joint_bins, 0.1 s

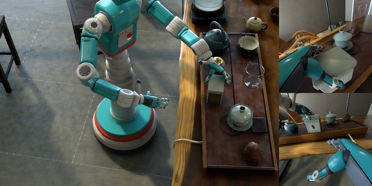R joints 74 49 -65 71 129 -50 2, 452 -121 85, -22 81 -54, 96 26 0, 63, tips 10 -15 77, 13 75 80, 3 77 79, -8 78 76, -19 76 62. L joints 82 6 -35 46 18 -57 73, 594 80 132, 45 -46 -77, -79 -60 -10, 63, tips 10 15 77, 14 -77 78, 3 -77 79, -9 -77 76, -19 -76 62. Torso joints 230. Camera 1286 -874 1507, -49 39 -78, 66 75 -4

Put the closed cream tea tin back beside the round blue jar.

128 128 128 128 128 128 128 255 128 128 128 128 128 128 128 128 128 128 128 128 128 128 128 130 128 128 128 128 126 128 255 128 128 128 128 128 128 128 128 128 128 128 128 128 128 128 128
